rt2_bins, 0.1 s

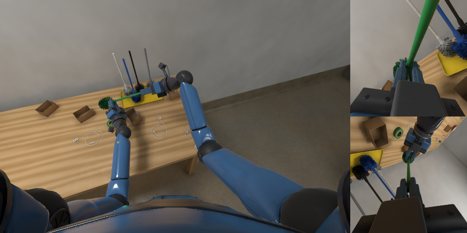R 607 154 1136, 15 87 -48, -75 41 52, 9. L 633 361 1020, 88 47 0, 26 -49 -83, 15. Base. Head 0 55. Camera 103 0 1641, 57 0 -82, 0 -100 0

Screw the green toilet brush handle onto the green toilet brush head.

0 128 128 128 128 128 128 201 128 128 128 128 128 128 255 128 128 128 128 128
